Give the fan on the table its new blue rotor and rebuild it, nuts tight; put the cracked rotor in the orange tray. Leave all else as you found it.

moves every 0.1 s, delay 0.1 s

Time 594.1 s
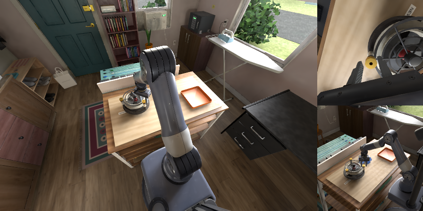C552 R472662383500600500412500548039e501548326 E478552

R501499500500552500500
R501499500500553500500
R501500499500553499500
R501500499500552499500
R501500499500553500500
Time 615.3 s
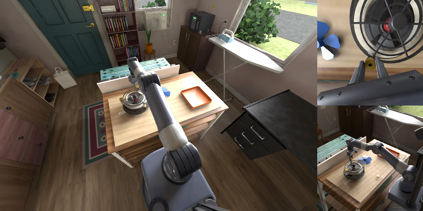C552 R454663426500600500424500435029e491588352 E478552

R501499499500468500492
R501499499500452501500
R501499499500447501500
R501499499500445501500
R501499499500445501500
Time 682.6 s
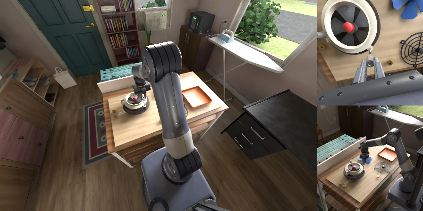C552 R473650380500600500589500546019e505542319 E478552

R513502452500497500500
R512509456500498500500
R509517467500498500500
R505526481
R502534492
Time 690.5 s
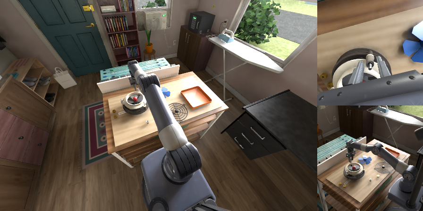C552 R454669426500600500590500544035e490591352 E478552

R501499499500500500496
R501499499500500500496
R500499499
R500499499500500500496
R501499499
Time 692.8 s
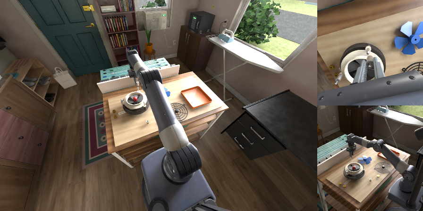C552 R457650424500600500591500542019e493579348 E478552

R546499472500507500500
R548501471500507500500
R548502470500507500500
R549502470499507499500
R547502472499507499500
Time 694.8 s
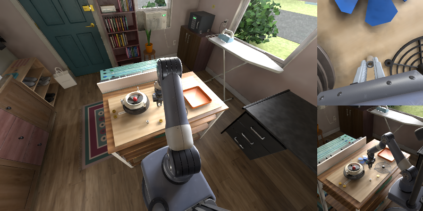C552 R502693398500600500598500520019e513567348 E478552

hold
hold
hold
R500501499
R500502499
hold
R501503499
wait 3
R500502499
hold
R500501499500500500516
R501500499
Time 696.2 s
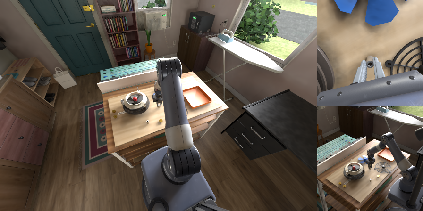C552 R502693399500600500598500520019e513568348 E478552

hold
hold
R500498499
R500491499
R500481499
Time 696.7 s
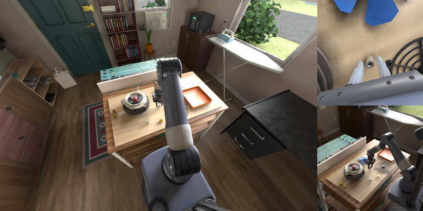C552 R502693398500600500598500520035e513568348 E478552

R500469499
R500460500
R501457500
R501457499
R500456499
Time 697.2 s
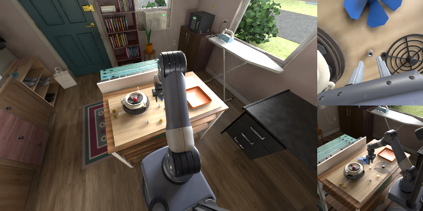C552 R502674399500600500598500520035e514558341 E478552

R498459499
R490465499500498500500
R479474497500495500500
R465486495500493500500
R454494494500491500500
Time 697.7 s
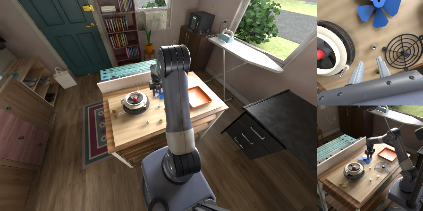C552 R495656398500600500597500525035e514549332 E478552

R449499494500490500500
R448500494500490500500
R449500494500490501500
R449499494500490501500
R448500493500489500500
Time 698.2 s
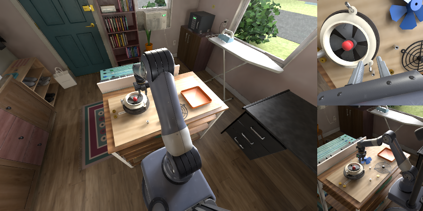C552 R468656394500600500591500542035e501552330 E478552

R448499494500489500500
R449499493500490501500
R450500493500490501500
R452500494500490501500
R455499495500491500500
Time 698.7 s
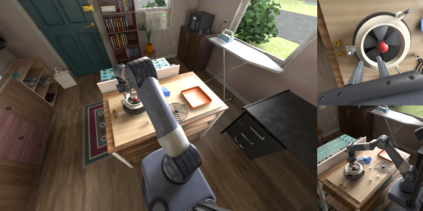C552 R439656391500600500581500559035e487559330 E478552

R467499496500494500500
R480499497500496501500
R492499498500498501500
hold
hold
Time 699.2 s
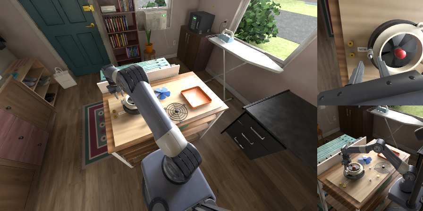C552 R426656389500600500575500566035e478566330 E478552

hold
hold
hold
R502498500
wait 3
R501505499
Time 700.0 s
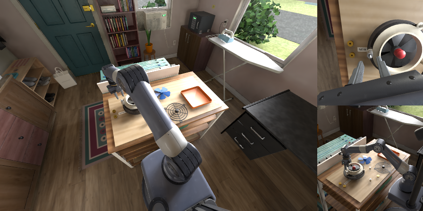C552 R426656389500600500575500566035e479566330 E478552

R501510499
R502515499
R502517499
R501518499
R501517499
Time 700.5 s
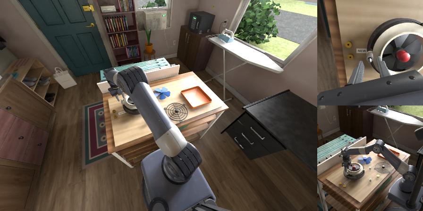C552 R426663389500600500575500566035e478568332 E478552

R501515499
R502510499
R501504500
hold
hold
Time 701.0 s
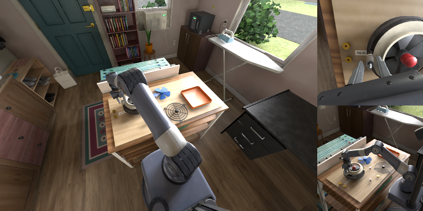C552 R426669389500600500575500566035e476571333 E478552

R501499499500500500496
hold
hold
R502499499500500500496
hold
R501499500500500500496
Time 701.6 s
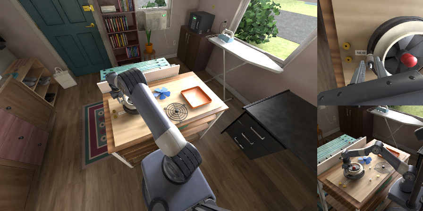C552 R426669389500600500575500566027e476571333 E478552

hold
R501499500500500500496
hold
R501499499501500501496
hold
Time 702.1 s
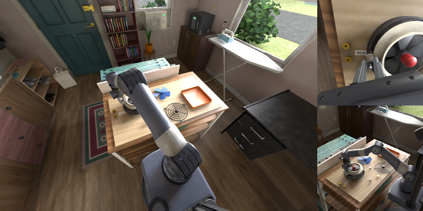C552 R426669389500600500575500566019e476572333 E478552

R501499499500500500500
hold
hold
hold
R502493499
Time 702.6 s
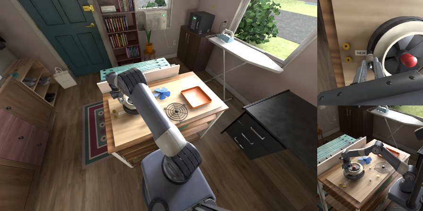C552 R426669389500600500575500566019e476571333 E478552

R502486500
R501479500
R501474500
R501472499
R502473499
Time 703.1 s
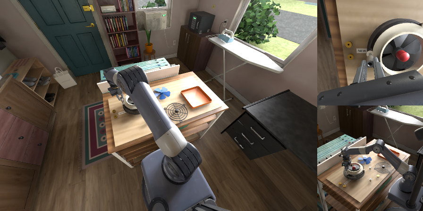C552 R426660389500600500575500566019e478568331 E478552

R504476498
R509479497500501500500
R521485493500503500500
R535491488500506500500
R546496485500507500500
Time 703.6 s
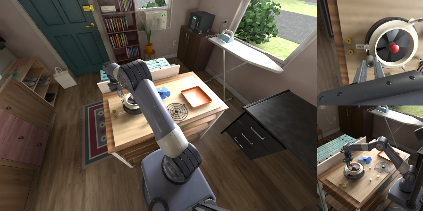C552 R433649387500600500577500564019e482560328 E478552

R552499483500508500500
R553501482499509500500
R554501482499509500500
R554500482500508499500
R553500482500508499500
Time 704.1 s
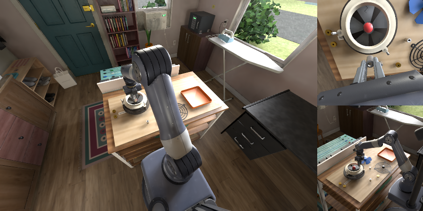C552 R460650378499600500586501551019e497546320 E478552

R554501482500509500500
R553502482500508500500
R547506484500507499500
R537512488500506499500
R524522492500504500500
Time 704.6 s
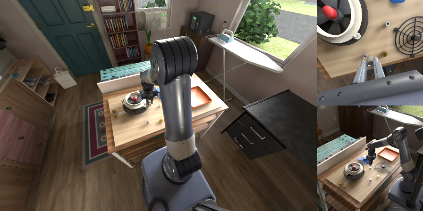C552 R487652370500600500593500537019e511537312 E478552

R511532496
R504538499
R501540500
R500539499
R500540499
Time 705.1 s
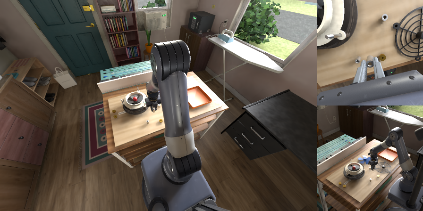C552 R492671369500600500594500535019e510542321 E478552

R501540500
R501537500
R501529499
R500521499
R500513499
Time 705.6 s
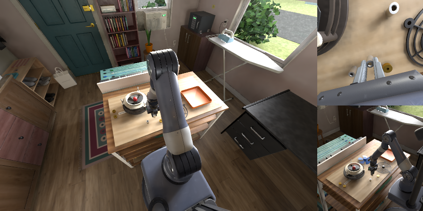C552 R492690368500600500594500535019e505554335 E478552

R501507499
R501502500
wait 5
R500499499
hold
R500500499
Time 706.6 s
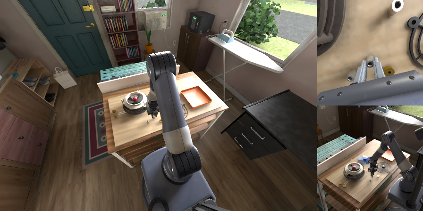C552 R492693368500600500594500535019e504557337 E478552

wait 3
R500501499
hold
R500502499
hold
hold
R501502499500500500516
hold
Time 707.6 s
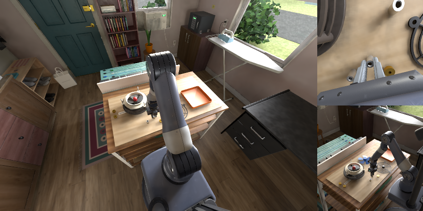C552 R492693368500600500594500535019e504557337 E478552

hold
R500500500
hold
hold
R501494499
R501485499
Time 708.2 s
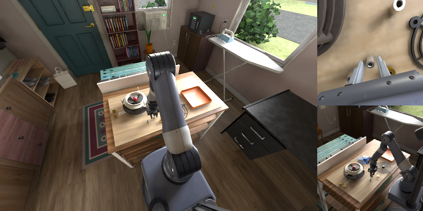C552 R492694368500600500594500535035e504557338 E478552

R500474499
R500463500
R501457500
R501455500
R500456500
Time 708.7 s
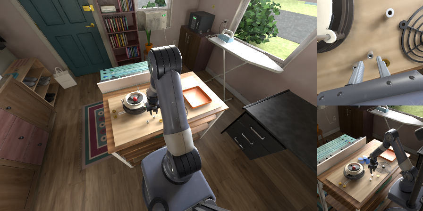C552 R492679368500600500594500535035e507547328 E478552

R499457500
R494462502500493500496
R485470505500482500500
R473483510500470500496
R463493514500460500500
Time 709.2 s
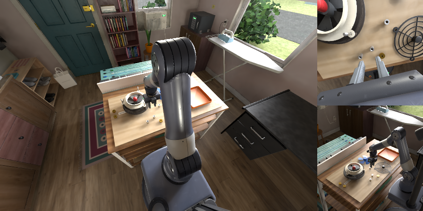C552 R488657370500600500588500547031e511538315 E478552

R456498517499453500500
R454500517500450500500
R456501516500452501500
R458503515500453501500
R467509512500462501500
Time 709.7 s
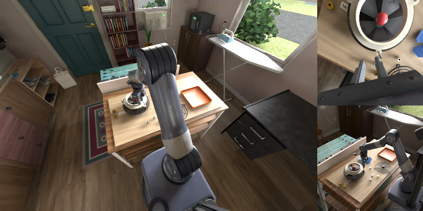C552 R465656378500600500523500597027e500545321 E478552

R477517508500474500500
R488520505501486500500
R496517501501494501500
R501509499
hold
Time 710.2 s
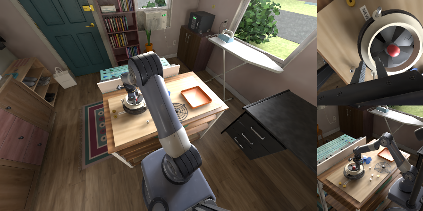C552 R454664382500600500480500598027e492553327 E478552

hold
R501499500
hold
R501502499
R501506499
R501511500
